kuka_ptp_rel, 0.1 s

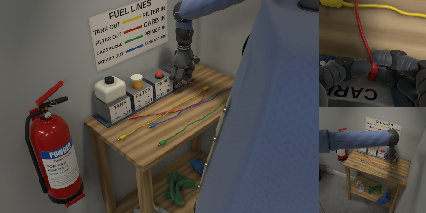R joints 82 81 -113 69 -58 8 10, 547 -944 45, 3 -2 -100, 33 94 -1, 2, tips 0 -14 158, 15 7 162, -15 15 161. Torso joints 887. Base. Camera 64 424 919, 34 -75 -57, -92 -39 -4

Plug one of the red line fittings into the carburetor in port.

PTP_REL {A1 0.01, A2 0.14, A3 0.04, A4 0.20, A5 -0.01, A6 -0.10, A7 0.03}
GRIP(0.0)
SET_thumb({thumb_x 0.0, thumb_y -9.0, thumb_z 4.0})
SET_index({index_x 0.0, index_y 13.0, index_z 4.0})
SET_middle({middle_x 0.0, middle_y 9.0, middle_z 3.0})
